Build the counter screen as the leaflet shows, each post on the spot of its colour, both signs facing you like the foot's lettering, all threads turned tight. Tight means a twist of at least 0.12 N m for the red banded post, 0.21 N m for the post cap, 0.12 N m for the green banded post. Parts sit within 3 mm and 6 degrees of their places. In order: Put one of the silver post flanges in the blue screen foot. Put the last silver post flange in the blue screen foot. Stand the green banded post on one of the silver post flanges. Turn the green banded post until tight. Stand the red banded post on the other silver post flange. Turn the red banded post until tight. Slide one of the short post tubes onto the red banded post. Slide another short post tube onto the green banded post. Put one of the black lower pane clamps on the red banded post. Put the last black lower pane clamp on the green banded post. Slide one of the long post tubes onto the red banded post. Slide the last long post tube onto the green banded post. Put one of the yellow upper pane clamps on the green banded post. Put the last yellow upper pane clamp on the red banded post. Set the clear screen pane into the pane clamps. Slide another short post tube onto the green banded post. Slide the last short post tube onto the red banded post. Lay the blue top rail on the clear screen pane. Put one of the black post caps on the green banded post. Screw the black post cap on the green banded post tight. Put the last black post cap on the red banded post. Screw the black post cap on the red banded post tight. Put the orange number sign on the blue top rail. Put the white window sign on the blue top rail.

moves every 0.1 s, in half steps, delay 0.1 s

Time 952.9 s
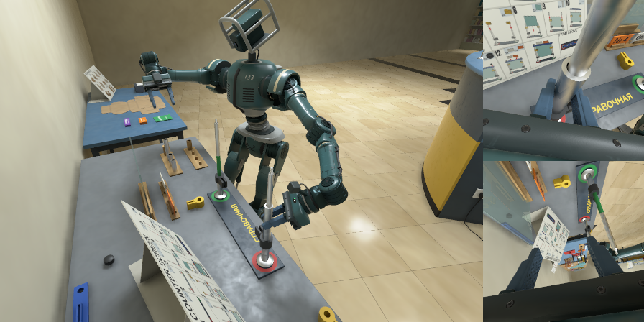C531 R421580499531573439589499545066e390572600 L515631383418557504504500600024e572592455

R471528528524530509482 L543470498
R472528530525530506500 L554462498
R473528532525530506500 L549464497
R473528532524530504500 L529478500
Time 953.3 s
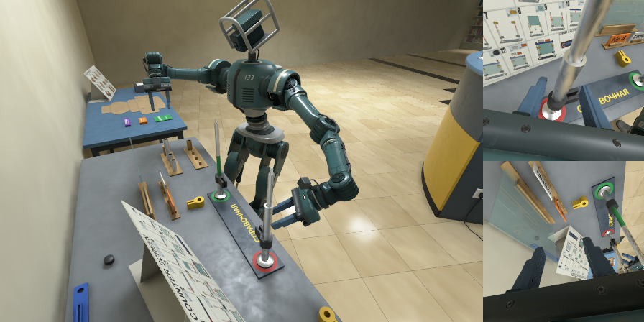C531 R415586505513584447597499524051e390569602 L523626382418557504504500600048e576590455

R473528532526530504500
R474526534527528501500 L500500500
R474526534526528499500
R474526536526530499500e501490497
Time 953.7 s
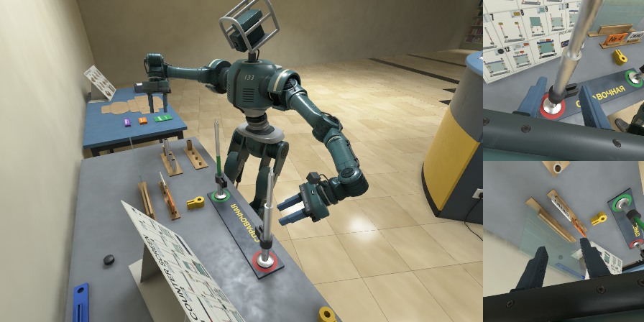C531 R409592512501592462600499502048e390567602 L527623382418557504504500600048e577589455

R474526536526530499500e501490497
R476524535525530497500e501492497
R476526535524530496500
R478526534524528494500
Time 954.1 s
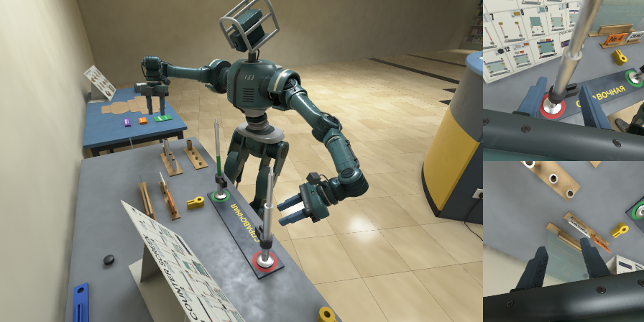C531 R404598519496598480598500479048e390565602 L527624382418557504504500600048e577589455

R478526534523528492500
R478526534524530489500
R479528536524530489500
R480528533522530490500
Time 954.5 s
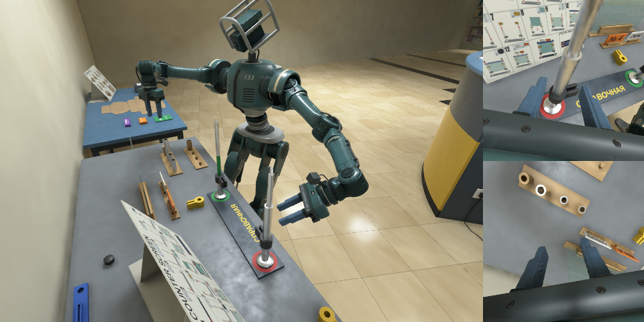C531 R399604526500600498591499458048e390566601 L527623382418557504504500600048e577589455

R482528532521530488500
R484528532520530486500
R483530530519528485500e500502504
R483532530519528483500e501492506
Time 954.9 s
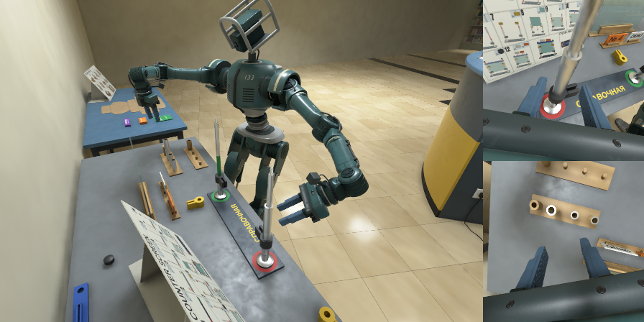C531 R395610533510599512579500439048e390569602 L527623382418557504504500600048e577589455

R484530527519530483500
R486532526517530484500
R487534525516530482500 L500500500
R487536525515530480500
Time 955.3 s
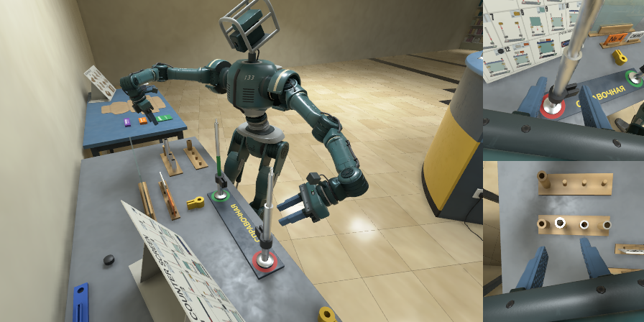C531 R391617539526594521564500423048e390569602 L527623382418557504504500600048e577589455

R488536523512530479500
R489538520511530480500
R489540518511530480500
R490542518510530478500
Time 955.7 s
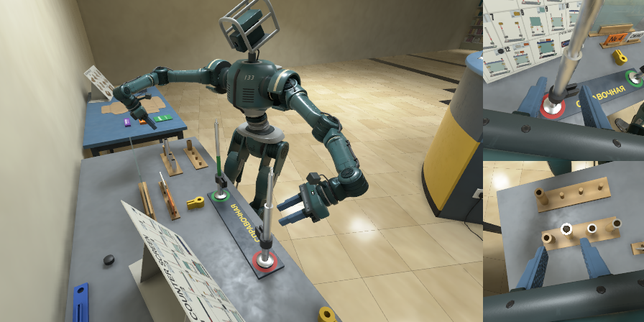C531 R389625544545586522545499411048e390574603 L527623382418557504504500600048e577589455

R493544514509528476500
R492546512507528477500
R494548511505530478500
R493550510503530477500
